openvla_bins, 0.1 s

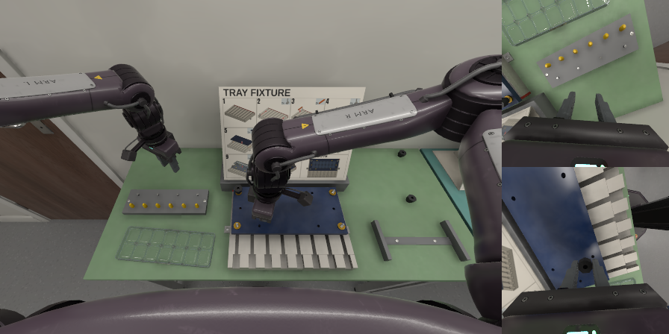R 39 129 584, 0 58 81, -26 79 -56, 25. L -259 -6 661, 0 59 81, -87 -40 30, 38. Base. Head 0 54. Camera 669, 0 -58 -81

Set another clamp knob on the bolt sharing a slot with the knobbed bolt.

109 130 126 128 128 128 0 128 128 128 128 128 128 87 128 128 128 128 128
